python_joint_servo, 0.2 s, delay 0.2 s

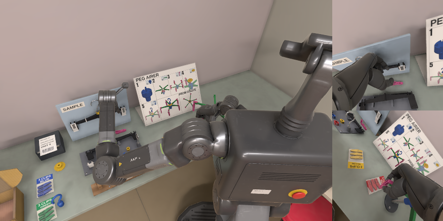R joints 34 1 -54 100 21 -79 10, 397 129 917, 6 1 -100, 62 78 5, 4, tips 15 34 124, 15 62 125, 6 45 62, -10 43 56, -22 42 50. L joints -10 56 31 99 48 -71 41, 402 591 989, 22 -22 -95, -70 -71 0, 17, tips 15 -25 124, 15 -69 125, 6 -44 74, -10 -40 66, -21 -39 60. Torso joints 370. Base. Camera -364 306 1709, 73 2 -68, 4 -100 1
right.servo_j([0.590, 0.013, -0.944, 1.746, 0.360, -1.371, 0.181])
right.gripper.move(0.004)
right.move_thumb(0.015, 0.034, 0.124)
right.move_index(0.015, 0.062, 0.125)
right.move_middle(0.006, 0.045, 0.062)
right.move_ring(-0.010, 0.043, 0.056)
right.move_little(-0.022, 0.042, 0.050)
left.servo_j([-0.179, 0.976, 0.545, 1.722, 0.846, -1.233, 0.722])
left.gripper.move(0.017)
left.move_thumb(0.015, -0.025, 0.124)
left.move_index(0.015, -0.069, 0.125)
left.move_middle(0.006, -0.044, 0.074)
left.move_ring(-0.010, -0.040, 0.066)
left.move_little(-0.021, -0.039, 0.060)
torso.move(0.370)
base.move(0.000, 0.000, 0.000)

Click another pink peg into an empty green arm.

right.servo_j([0.571, 0.020, -0.954, 1.716, 0.351, -1.333, 0.173])
right.gripper.move(0.000)
right.move_thumb(0.020, 0.071, 0.105)
right.move_index(0.024, 0.023, 0.103)
right.move_ring(-0.011, 0.043, 0.056)
right.move_little(-0.021, 0.041, 0.051)
left.servo_j([-0.175, 0.978, 0.541, 1.716, 0.848, -1.232, 0.720])
